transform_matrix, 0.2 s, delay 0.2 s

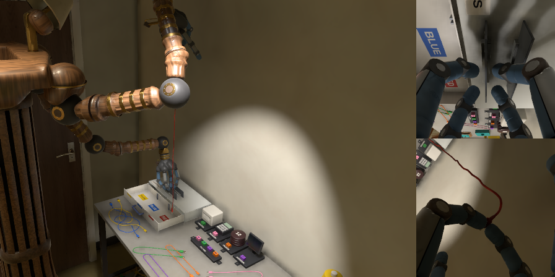R 596 -261 1040, 58 25 -78, 81 -7 58, 4, tips 0 -11 163, 116 0 177, 0 12 163, -116 0 177. L 742 49 120, 0 -34 -94, 71 67 -25, 35, tips 0 27 179, 27 0 178, 0 -27 179, -27 0 179. Base. Camera -294 -1619 1277, 57 72 -38, 80 -60 6
right matrix: -0.096 0.811 0.577 0.596 0.965 -0.066 0.253 -0.261 0.243 0.581 -0.777 1.040; gripper: 0.004; thumb: 0.000 -0.011 0.163; index: 0.116 0.000 0.177; middle: 0.000 0.012 0.163; ring: -0.116 0.000 0.177
left matrix: -0.709 0.705 -0.004 0.742 0.663 0.665 -0.343 0.049 -0.239 -0.246 -0.939 0.120; gripper: 0.035; thumb: 0.000 0.027 0.179; index: 0.027 0.000 0.178; middle: 0.000 -0.027 0.179; ring: -0.027 0.000 0.179
base: 0.000 0.000 0.000

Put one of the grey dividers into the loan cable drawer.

right matrix: -0.096 0.811 0.577 0.597 0.965 -0.065 0.253 -0.261 0.243 0.581 -0.777 1.040; gripper: 0.000; thumb: 0.000 -0.003 0.157; index: 0.115 0.000 0.177; middle: 0.000 -0.002 0.152
left matrix: -0.709 0.705 0.000 0.744 0.663 0.666 -0.342 0.044 -0.242 -0.242 -0.940 0.104; gripper: 0.034; thumb: 0.000 0.028 0.179; index: 0.027 0.000 0.179
